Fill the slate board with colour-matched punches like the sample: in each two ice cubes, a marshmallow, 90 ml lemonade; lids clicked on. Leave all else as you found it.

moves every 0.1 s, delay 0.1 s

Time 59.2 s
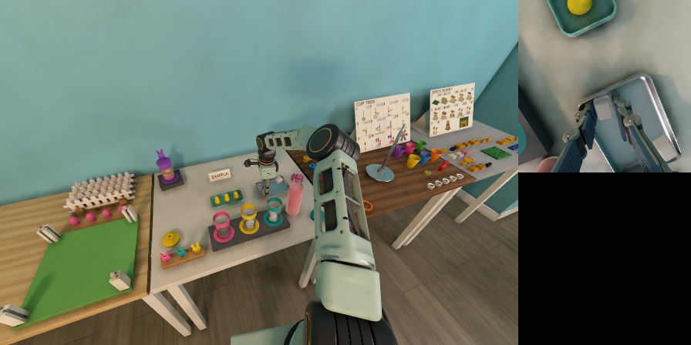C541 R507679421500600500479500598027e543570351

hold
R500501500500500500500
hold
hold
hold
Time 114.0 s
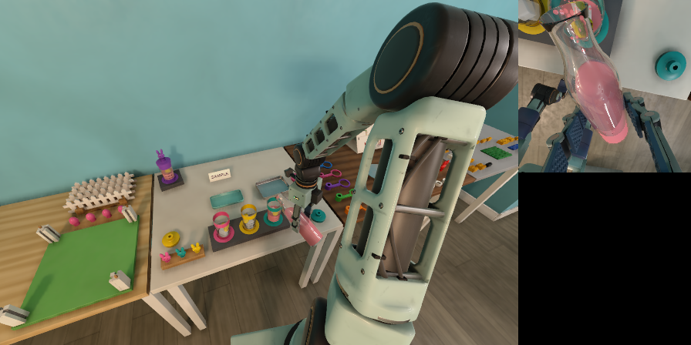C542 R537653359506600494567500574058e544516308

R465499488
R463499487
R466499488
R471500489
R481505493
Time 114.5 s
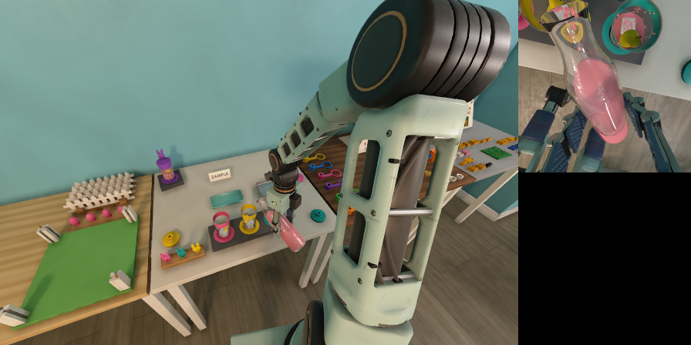C541 R520652353507600494567500574058e536514306

R490508496
R497506498
R500501500
hold
hold
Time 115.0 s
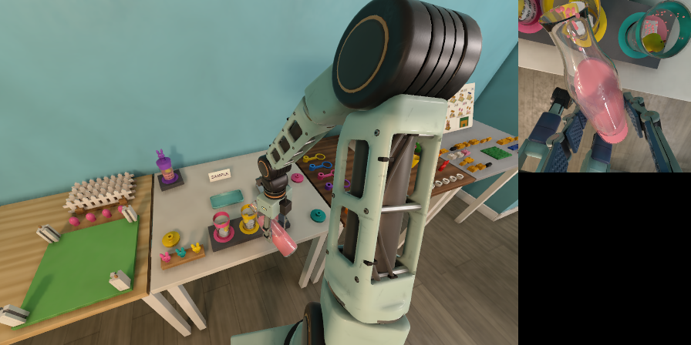C541 R515655351506600494567500574058e534515308

R501498499496500496500
R503496497492500491500
R502495498490500489500
R502493498491500489500
R501491498491500490500
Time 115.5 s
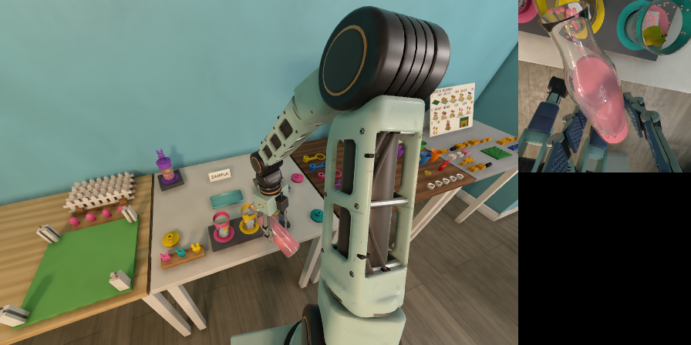C542 R516654350517597484567500574058e531518313

R501489499492500491500
R500489500493500492500
R500490500493500493500
R500491500494500494500
R500492500495500494500
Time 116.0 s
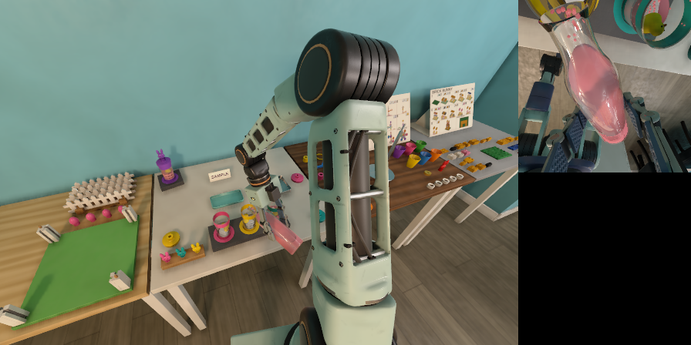C541 R516649350532590470567500574058e525523320

hold
hold
R500498500499500500500
hold
R500498500500500499500
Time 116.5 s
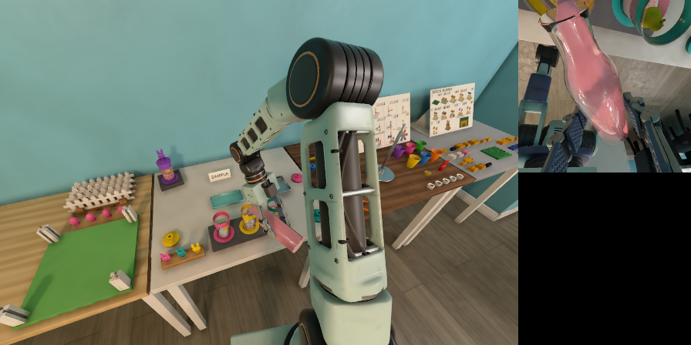C541 R516647350537586466567501574058e524525322

R500498500
hold
R499499500499500499500
R500498500
hold
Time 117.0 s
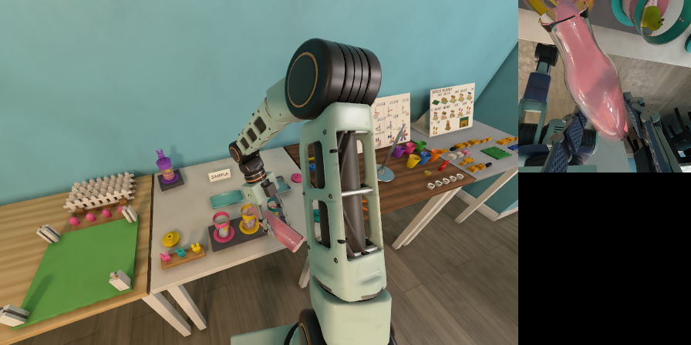C541 R516647350538586465567500574058e523525322

R500498500
R499499500499500500500
R499498500
R500498500499500499500
hold
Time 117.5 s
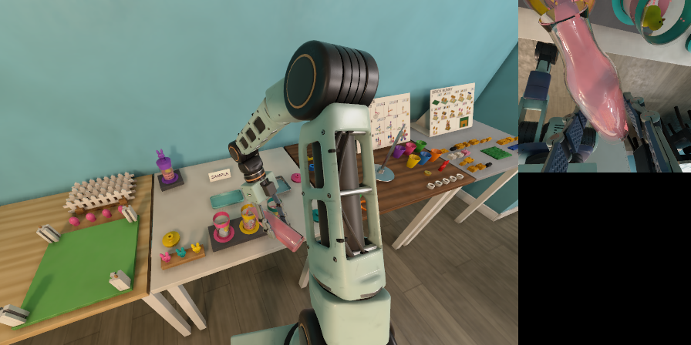C542 R516646350539585464567500574058e523525323

hold
hold
R500498500499500499500
hold
hold
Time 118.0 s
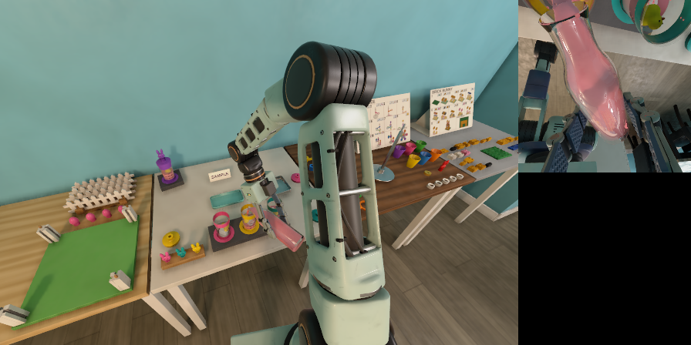C541 R516646350539584464567500574058e522526323

R500498500
R500498500500500499500
R499498500
hold
R500498500499500500500
